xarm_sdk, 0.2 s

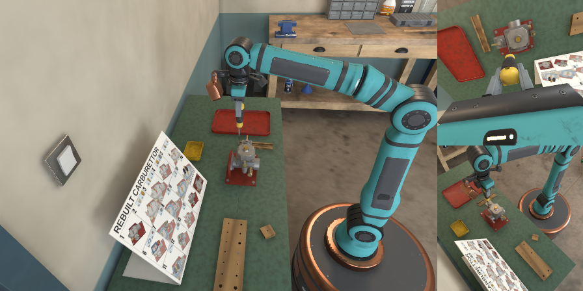R 635 49 289, 0 0 -100, -27 96 0, 31. Camera 338 846 871, 33 -67 -66, -91 -41 -4
arm.set_servo_cartesian([635.3, 48.9, 289.0, 179.8, 0.0, -164.5])
arm.set_gripper_position(239)

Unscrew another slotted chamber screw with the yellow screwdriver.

arm.set_servo_cartesian([635.7, 48.3, 289.6, 179.8, 0.0, -193.0])
arm.set_gripper_position(167)
